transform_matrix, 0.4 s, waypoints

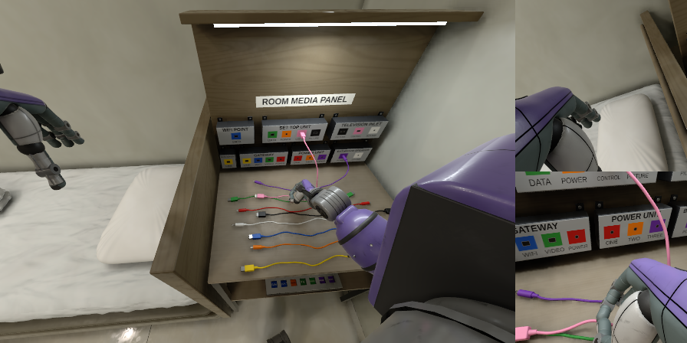R 422 -321 842, 41 38 -83, 62 -78 -5, 0, tips 16 41 105, 20 50 107, 7 46 62, -10 43 55. L 468 152 1187, 0 0 -100, -100 0 0, 96, tips 15 12 123, 21 -106 124, 4 -106 125, -13 -107 122. Base. Head -27 46. Camera 130 -36 1376, 62 -31 -72, -45 -89 0
right matrix: 0.671 0.619 0.409 0.422 0.495 -0.784 0.375 -0.321 0.553 -0.049 -0.832 0.842; gripper: 0.000; thumb: 0.016 0.041 0.105; index: 0.020 0.050 0.107; middle: 0.007 0.046 0.062; ring: -0.010 0.043 0.055
left matrix: 0.000 -1.000 0.001 0.468 -1.000 0.000 -0.002 0.152 0.002 -0.001 -1.000 1.187; gripper: 0.096; thumb: 0.015 0.012 0.123; index: 0.021 -0.106 0.124; middle: 0.004 -0.106 0.125; ring: -0.013 -0.107 0.122
base: 0.000 0.000 0.000
head: -0.467 0.799

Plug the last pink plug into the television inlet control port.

right matrix: 0.411 0.857 0.311 0.466 0.741 -0.513 0.432 -0.259 0.530 0.053 -0.846 0.828; gripper: 0.020; thumb: 0.017 0.023 0.106; index: 0.017 0.071 0.108; middle: 0.006 0.044 0.075; ring: -0.010 0.040 0.067
left matrix: 0.000 -1.000 0.001 0.468 -1.000 0.000 -0.002 0.153 0.002 -0.001 -1.000 1.187
